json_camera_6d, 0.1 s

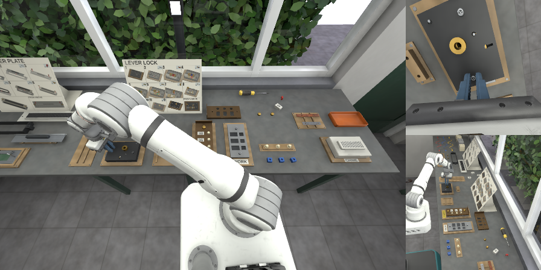R -459 67 781, 0 54 84, -23 82 -52, 10. Base. Camera 742, 0 -54 -84
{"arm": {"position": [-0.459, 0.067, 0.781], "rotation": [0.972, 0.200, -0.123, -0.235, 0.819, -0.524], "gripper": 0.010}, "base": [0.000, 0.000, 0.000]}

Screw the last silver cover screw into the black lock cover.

{"arm": {"position": [-0.459, 0.068, 0.781], "rotation": [0.975, 0.190, -0.117, -0.222, 0.821, -0.526], "gripper": 0.025}, "base": [0.000, 0.000, 0.000]}
